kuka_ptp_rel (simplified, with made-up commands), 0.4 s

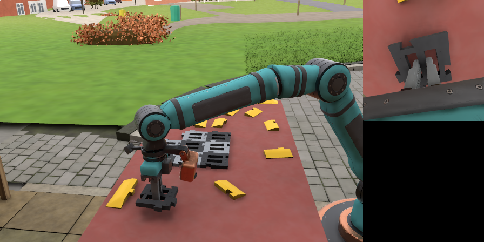R joints -34 30 71 0 80 -148, 789 500 852, 0 0 -100, 4 -100 0, 13. Base. Camera 467 1278 1407, 27 -89 -37, -96 -28 -4

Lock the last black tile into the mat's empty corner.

PTP_REL {A1 6.42, A2 -3.36, A3 4.21, A4 -0.26, A5 -1.13, A6 28.55}
GRIP(0.0)
